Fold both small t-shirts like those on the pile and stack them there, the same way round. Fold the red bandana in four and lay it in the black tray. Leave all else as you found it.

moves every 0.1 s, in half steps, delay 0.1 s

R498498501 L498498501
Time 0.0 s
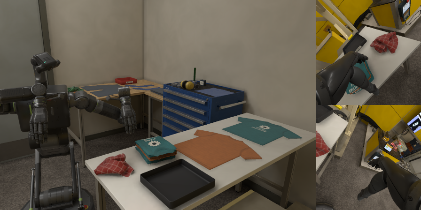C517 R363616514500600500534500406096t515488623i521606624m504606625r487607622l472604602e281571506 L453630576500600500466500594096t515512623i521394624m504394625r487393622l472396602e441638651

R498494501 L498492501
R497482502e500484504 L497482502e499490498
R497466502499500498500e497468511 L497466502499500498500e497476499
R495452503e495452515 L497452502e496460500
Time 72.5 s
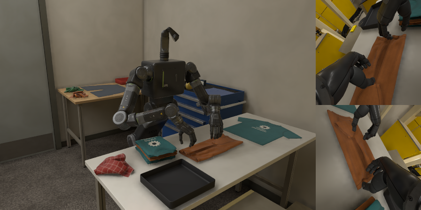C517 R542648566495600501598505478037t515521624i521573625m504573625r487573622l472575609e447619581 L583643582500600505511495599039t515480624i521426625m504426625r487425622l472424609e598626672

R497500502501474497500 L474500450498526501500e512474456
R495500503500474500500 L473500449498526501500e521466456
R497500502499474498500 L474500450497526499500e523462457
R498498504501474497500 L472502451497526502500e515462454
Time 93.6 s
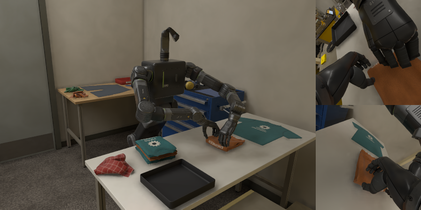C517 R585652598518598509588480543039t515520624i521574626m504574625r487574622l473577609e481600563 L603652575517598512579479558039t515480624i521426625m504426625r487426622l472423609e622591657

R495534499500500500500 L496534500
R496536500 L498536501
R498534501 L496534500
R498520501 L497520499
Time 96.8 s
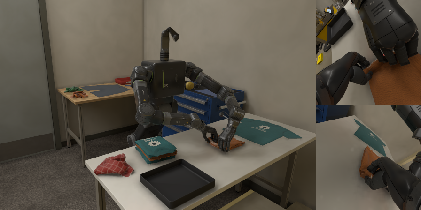C517 R585660598519598509588479543007t516541621i521563624m504564624r487562622l472563609e481603565 L603660575517598512579479558008t517460621i521438625m504437624r487440622l473438609e620595657

Ri500495499l500499500 L502500503t499498500
R498502501i500496499r500498499l500498500 Lt499499500i500504499l500501500
Rt501509497i500492498m500496499 Lt500492498i500508498m500504499l500501500
Rt502516494i500489497m501494498r501498499 Lt501486495i499510497m501505499r500501500l500501500
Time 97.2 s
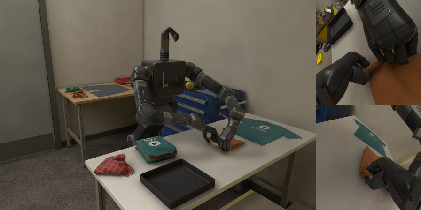C517 R585660598519598509588479543006t516541621i521562625m504563625r487560622l472561609e482603565 L603660575517598512579479558007t516460622i521439625m504438625r487441622l472439609e620595657

R499502503500500500500t503521490i499485495m501492497 Lt502478490i499515494m501508497l500501500
Rt503523489i499483494m501491497r500497500l500499500 Lt502475488i499517494m501509497r500502500l500502500
Rt503523488 L499502503i499517493
Ri500482493m500491496 L499502503i499518493
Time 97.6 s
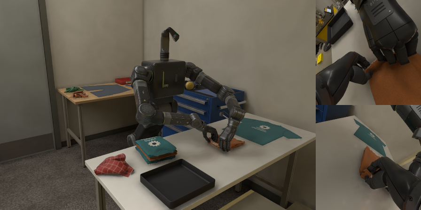C517 R585660599519598509588479543004t516543621i521562625m505562625r487559622l472560609e482603565 L603660576517598512579479558004t517458622i520439625m505440625r487443622l472442609e620595657

Rt503524488m500490496r500497499l501498500 Lt502475487i500519493m500509496r500502499l500501500
R499504503 Ll500501500
Ri499481493r501497499 L501502502m500510496l500501500
Lt502474487l500501500
Ri498481493 L499502503r500501500l500501500
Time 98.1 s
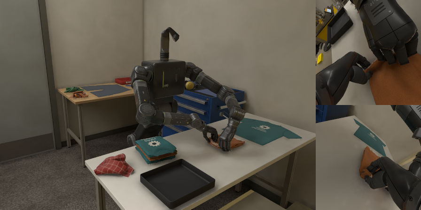C517 R586660599519598509588479543004t516543621i522562625m504561625r488559622l473558609e482603565 L604660576517598512579479558004t517458622i522439625m504440625r487445621l472443609e620595657

Rt503524487m500490496r500497500 Li498520492
Lm500510496r500501500l500501500
Rm500490496
Rr500497499
hold
Rm501490496
Rl500499500 Lt502473486r500501500
R498500501 L499500503
R498492501t503525487 L499490503
R498480501 L500480504
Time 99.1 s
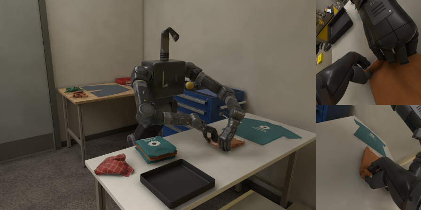C517 R586660599519598509588479543003t516543621i520562625m504561625r487558623l473557609e482603565 L603660576517598512579479558003t518458622i523439625m504441625r487446622l472444609e620594657

R501468502499500503500i500480492 L502468503498500501500
R502462503m500490496 L502462503m501510496
R504458507499500503500 L503458505499500503500
R504456507t503525487 L503456505499500503500l500501500
